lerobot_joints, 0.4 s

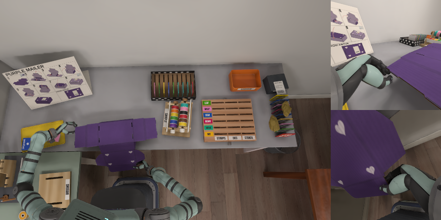R joints 9 44 -52 103 74 -18 70, 312 -59 695, -16 96 -22, 81 0 -58, 0, tips 13 34 104, 17 44 105, 3 45 105. L joints 31 58 -23 78 133 -60 7, 537 291 863, -15 -74 -66, -97 24 -4, 8, tips 14 -32 101, 17 -48 101, 4 -56 103. Torso joints 229. Base. Camera 276 -281 2206, 27 0 -96, -2 -100 -1
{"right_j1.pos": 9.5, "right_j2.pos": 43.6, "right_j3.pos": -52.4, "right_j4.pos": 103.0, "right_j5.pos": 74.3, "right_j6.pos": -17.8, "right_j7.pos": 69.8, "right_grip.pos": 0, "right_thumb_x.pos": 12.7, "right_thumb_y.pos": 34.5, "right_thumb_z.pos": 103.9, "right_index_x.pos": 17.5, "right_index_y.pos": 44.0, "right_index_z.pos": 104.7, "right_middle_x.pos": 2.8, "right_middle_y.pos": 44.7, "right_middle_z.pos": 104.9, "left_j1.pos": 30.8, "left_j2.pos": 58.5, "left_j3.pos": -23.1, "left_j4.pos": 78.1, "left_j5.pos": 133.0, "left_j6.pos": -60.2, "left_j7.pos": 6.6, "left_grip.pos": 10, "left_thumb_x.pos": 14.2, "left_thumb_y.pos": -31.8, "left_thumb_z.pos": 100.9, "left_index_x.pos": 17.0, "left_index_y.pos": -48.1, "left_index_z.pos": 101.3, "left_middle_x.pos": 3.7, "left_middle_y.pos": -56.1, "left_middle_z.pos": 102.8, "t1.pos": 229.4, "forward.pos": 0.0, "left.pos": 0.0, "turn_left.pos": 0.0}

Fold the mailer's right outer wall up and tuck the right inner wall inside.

{"right_j1.pos": 9.5, "right_j2.pos": 43.6, "right_j3.pos": -52.4, "right_j4.pos": 103.0, "right_j5.pos": 74.2, "right_j6.pos": -17.9, "right_j7.pos": 69.9, "right_grip.pos": 0, "right_thumb_x.pos": 15.9, "right_thumb_y.pos": 58.5, "right_thumb_z.pos": 91.9, "right_index_x.pos": 16.0, "right_index_y.pos": 28.3, "right_index_z.pos": 96.5, "right_middle_x.pos": 4.2, "right_middle_y.pos": 36.9, "right_middle_z.pos": 100.1, "left_j1.pos": 30.8, "left_j2.pos": 58.5, "left_j3.pos": -23.1, "left_j4.pos": 78.2, "left_j5.pos": 133.0, "left_j6.pos": -60.2, "left_j7.pos": 6.6, "left_grip.pos": 47, "left_thumb_x.pos": 12.4, "left_thumb_y.pos": -14.6, "left_thumb_z.pos": 104.3, "left_index_x.pos": 17.8, "left_index_y.pos": -64.3, "left_index_z.pos": 105.7, "left_middle_x.pos": 3.7, "left_middle_y.pos": -64.1, "left_middle_z.pos": 105.5, "t1.pos": 229.4, "forward.pos": -0.1, "left.pos": 0.0, "turn_left.pos": 0.0}
